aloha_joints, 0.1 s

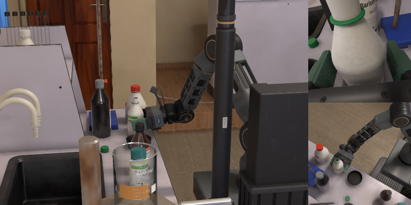R joints -28 32 118 111 68 28, 407 373 55, 0 99 -16, 100 0 1, 79. Torso joints 447. Camera -1371 528 721, 94 -12 -32, -13 -99 -1
[-0.496, 0.552, 2.067, 1.935, 1.187, 0.483, 0.84, 0.447]

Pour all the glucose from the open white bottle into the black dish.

[-0.496, 0.553, 2.065, 1.935, 1.187, 0.483, 0.41, 0.447]
